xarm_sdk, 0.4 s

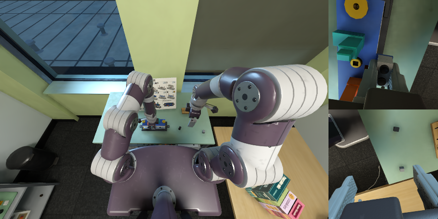R 315 -157 348, 0 0 -100, 98 -18 0, 94. L 364 87 103, 0 0 -100, -100 2 0, 21. Base. Head 0 58. Camera 11 -1 916, 53 0 -85, 0 -100 0
right.set_servo_cartesian([315.5, -157.3, 347.8, -179.8, 0.1, 79.9])
right.set_gripper_position(850)
left.set_servo_cartesian([364.0, 87.0, 102.6, -180.0, 0.0, -90.9])
left.set_gripper_position(193)
base.move(0.0, 0.0, 0.0)
head.move(0.1, 57.7)

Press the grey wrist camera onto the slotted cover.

right.set_servo_cartesian([315.0, -157.0, 348.1, -179.8, 0.1, 79.9])
left.set_servo_cartesian([363.3, 86.7, 93.4, -179.9, 0.0, -90.9])
left.set_gripper_position(0)
base.move(0.0, -0.2, 0.0)
